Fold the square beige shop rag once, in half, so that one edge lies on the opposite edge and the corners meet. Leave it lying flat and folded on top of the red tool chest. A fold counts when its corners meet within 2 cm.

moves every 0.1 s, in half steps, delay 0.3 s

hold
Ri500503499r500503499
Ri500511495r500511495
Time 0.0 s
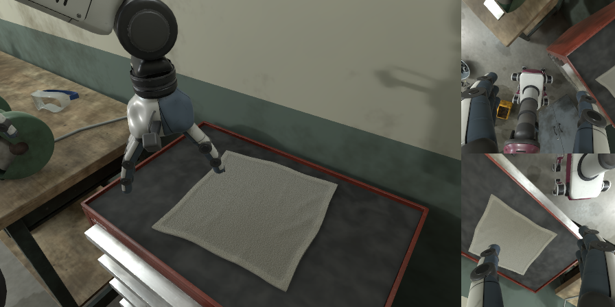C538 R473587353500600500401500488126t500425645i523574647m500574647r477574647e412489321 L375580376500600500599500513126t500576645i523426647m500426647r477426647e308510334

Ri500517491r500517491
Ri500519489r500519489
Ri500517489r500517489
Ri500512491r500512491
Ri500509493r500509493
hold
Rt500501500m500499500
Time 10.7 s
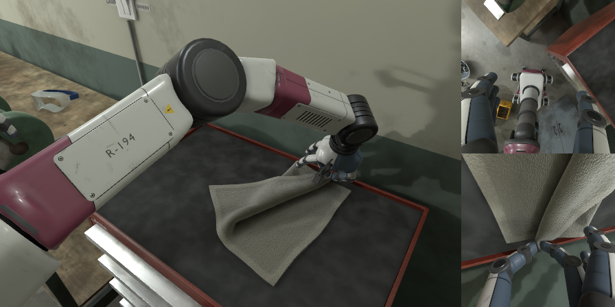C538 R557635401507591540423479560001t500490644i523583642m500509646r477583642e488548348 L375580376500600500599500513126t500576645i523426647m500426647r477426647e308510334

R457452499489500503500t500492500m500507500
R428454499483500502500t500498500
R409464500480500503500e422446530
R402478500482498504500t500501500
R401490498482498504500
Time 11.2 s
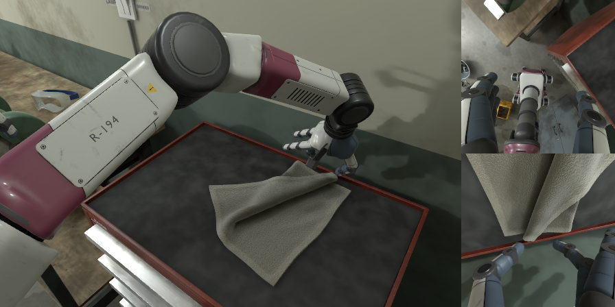C538 R548624401505594533423483561048t500467645i523603629m500532646r477603629e479537351 L375580376500600500599500513126t500576645i523426647m500426647r477426647e308510334

R399494497479500505500
R398500499481500505500
R398508499482498504500
R398514499482498504500e423494515
R401516498484500505500
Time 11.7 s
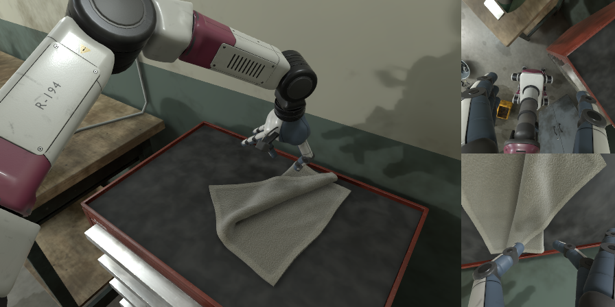C538 R522621400503598518423491563047t500467645i523603629m500532646r477603629e457529358 L375580376500600500599500513126t500576645i523426647m500426647r477426647e308510334

R402518499485500503500
R407524499485500503500
R423534499489500503500
R445544497
R466540500
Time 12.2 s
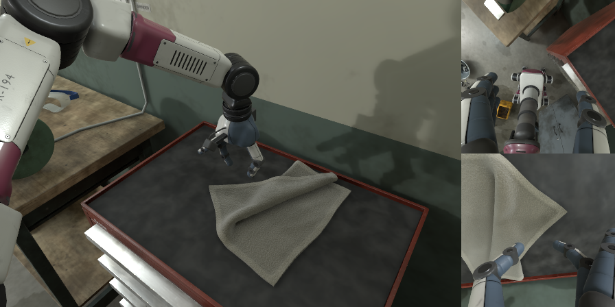C538 R496625399500600503423498563047t500467645i523603629m500532646r477603629e436529361 L375580376500600500599500513126t500576645i523426647m500426647r477426647e308510334

R481530501499498502500
R491518500
hold
R500500500
hold
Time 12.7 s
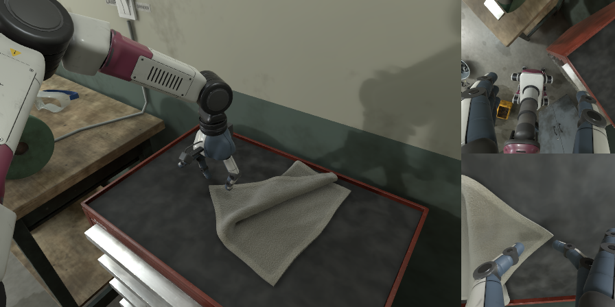C538 R487634399499600501422499563047t500467645i523603629m500532646r477603629e431533362 L375580376500600500599500513126t500576645i523426647m500426647r477426647e308510334

R500502500t500504500m500496500
R499510497t500505500
R496520495t500505500m500496500
R496522495498500499500t500505500m500496500
R496520498t500505500m500496500
R498516499t500505500m500496500
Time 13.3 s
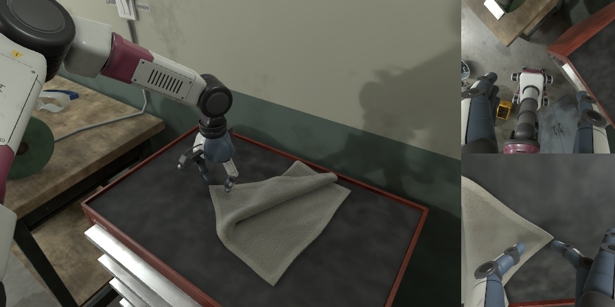C538 R487636398499600501422499563041t500470645i523603629m500529646r477603629e431534362 L375580376500600500599500513126t500576645i523426647m500426647r477426647e308510334

R500510500t500505500m500496500
R504504497t500505500m500496500
R506504494t500505500m500496500
R507504495t500505500m500496500
R508504493t500505500m500496500e510496499
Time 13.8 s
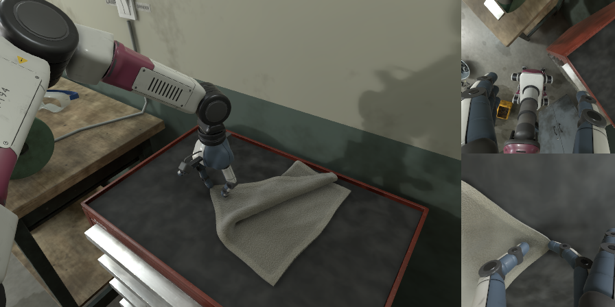C538 R486640398499600500422499563028t500477645i523603629m500523646r477603629e431536363 L375580376500600500599500513126t500576645i523426647m500426647r477426647e308510334

R508502493t500504500m500496500e510496499
R508502493t500504501m500496501e508494498
R507502495t500503501m500496501
R506502494t500503501m500496501
R505504496t500504500m500495500
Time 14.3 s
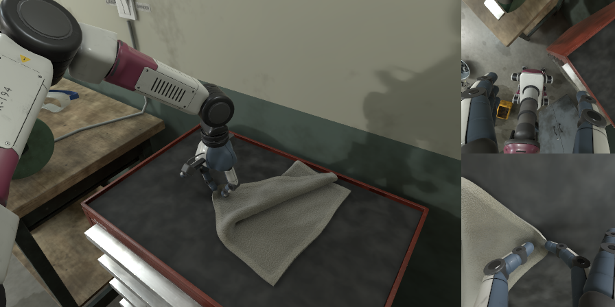C538 R488640396499600500422499563015t500485644i523603629m500518646r477603629e433535363 L375580376500600500599500513126t500576645i523426647m500426647r477426647e308510334

Rt500504500m500494500
Rt500504500m500494500
R504502497500502500500t500504500m500495500
R512490491502504501500t500504500m500494499
R524478481504508502500t500505500m500494499
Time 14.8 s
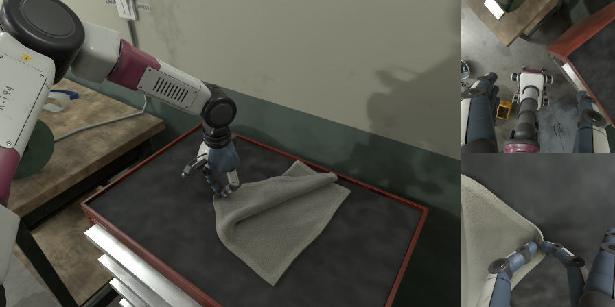C538 R489640395499600500422499563005t500489645i523603629m500512647r477603629e433535363 L375580376500600500599500513126t500576645i523426647m500426647r477426647e308510334

R539460467505516503500t500505500m500493499
R548446458509520505500t500506500m500492499
R550442450511524506500t500508496i500499501m500486494r500499501
R548446442511528509500t500522488i500497503m500467480r500497503
R545458436511532509500t500533478i500494505m500453463r500494505
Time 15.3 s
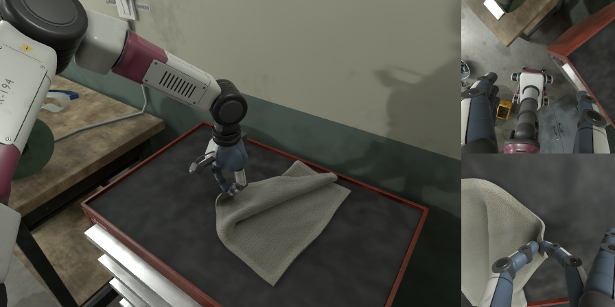C538 R496632389497600505429495570001t500492646i523603629m500510649r477603629e438528360 L375580376500600500599500513126t500576645i523426647m500426647r477426647e308510334

R541470434511534509500t500535476i500492506m500450459r500492506e549454465
R536484431511534509500i500493505r500493505
R531496431514534508500i500494505r500494505
R526510428514534508500i500493504r500493504
R523522426513534509500i500493504r500493504
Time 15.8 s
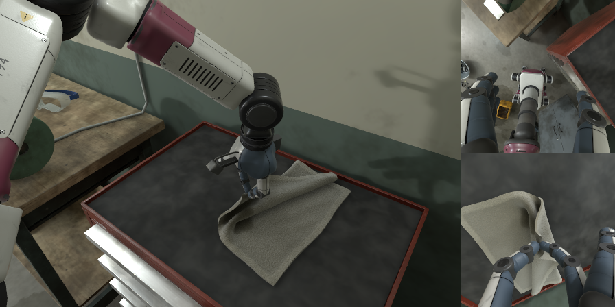C538 R508622373493598518453481586000t500494646i523595635m500509648r477595635e451515351 L375580376500600500599500513126t500576645i523426647m500426647r477426647e308510334

R516536425511532509500i500496503r500496503
R509544425511530506500
R504544434509524505500
R502540446507518504500
R501532462505514503500e548510476
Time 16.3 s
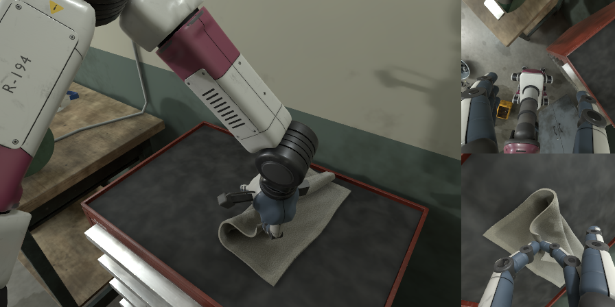C538 R513627355493595531480468593000t500494646i523586642m500509648r477586642e465511344 L375580376500600500599500513126t500576645i523426647m500426647r477426647e308510334

R500524475504510502500
R498512487
R499504497
R500500500
hold
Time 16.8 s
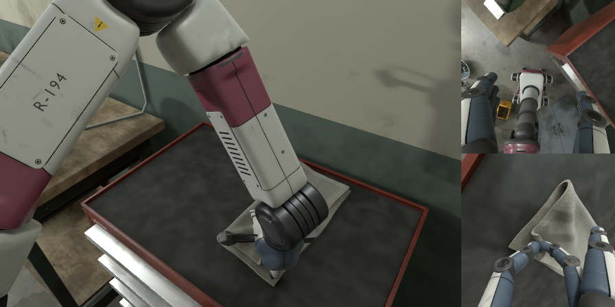C538 R514636344495593537494462593000t500494645i523589640m500509648r477589640e479513337 L375580376500600500599500513126t500576645i523426647m500426647r477426647e308510334

Rt500533477m500451460
R500496500t500520486i500503497m500464475r500503497
R500492500t500495497i500508494m500495493r500508494
R500486500t500476499m500519498
R500480500t500473500i500514488m500524499r500514488
R500468500496500500500t500475500i500511491m500525501r500511491
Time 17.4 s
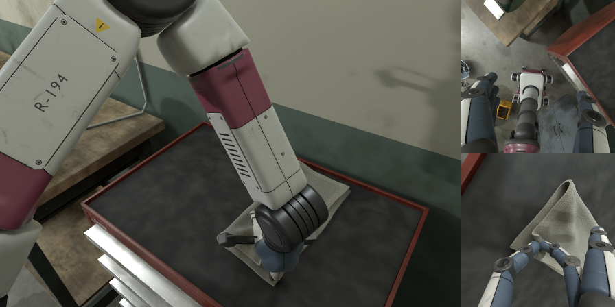C538 R514636344495593537494463593000t500494645i523589640m500509648r477589640e479513337 L375580376500600500599500513126t500576645i523426647m500426647r477426647e308510334

R498454499489500499500t500487500i500509492m500512501r500509492
R496428503483500498500t500496500m500503500
R492408507479500497500i500503497r500503497
R488400514474500497500i500503497r500503497
R485406519474500497500i500502498r500502498
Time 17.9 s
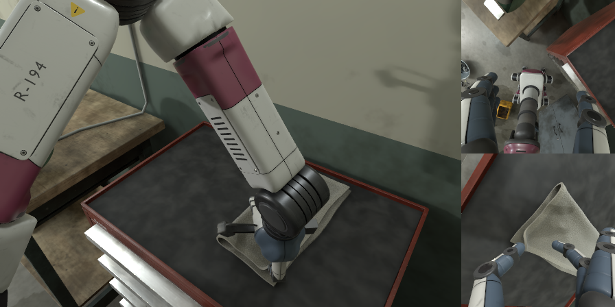C538 R514627344495595532494468594048t500466645i523601631m500532646r477601631e467507340 L375580376500600500599500513126t500576645i523426647m500426647r477426647e308510334

R487424520479500497500
R491444513485502498500
R494470506491502500500i500504496
Ri500504496
R501500503500498500500
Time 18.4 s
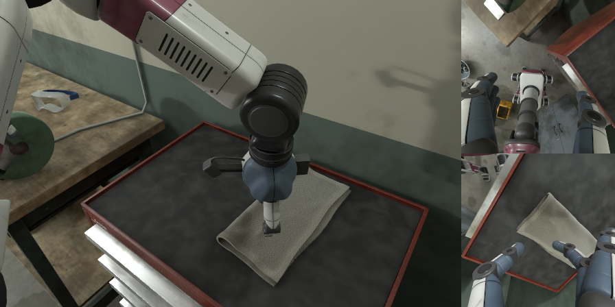C538 R511605347499599514493486599047t500467645i523600632m500532646r477600632e444505345 L375580376500600500599500513126t500576645i523426647m500426647r477426647e308510334

hold
hold
hold
hold
hold
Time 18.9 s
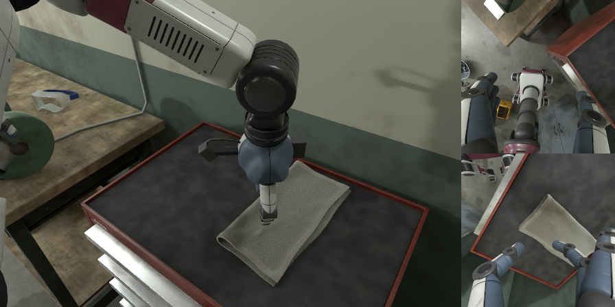C538 R510601348499599510493490599047t500467645i523600632m500532646r477599632e440506346 L375580376500600500599500513126t500576645i523426647m500426647r477426647e308510334

hold
hold
hold
hold
hold
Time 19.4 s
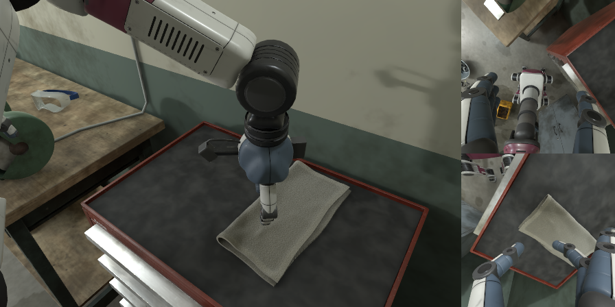C538 R510601348499599510493490599047t500467645i523600632m500532646r477599632e440506346 L375580376500600500599500513126t500576645i523426647m500426647r477426647e308510334

hold
hold
hold
hold
hold
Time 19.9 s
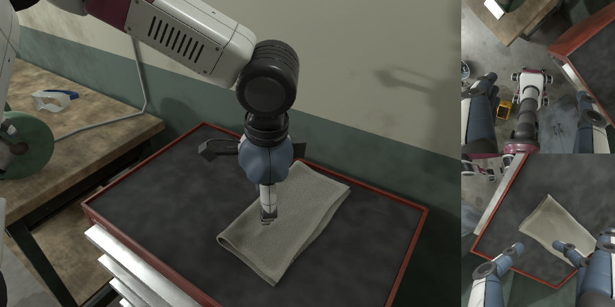C538 R510601348499599510493490599047t500467645i523600632m500532646r477599632e440506346 L375580376500600500599500513126t500576645i523426647m500426647r477426647e308510334

done
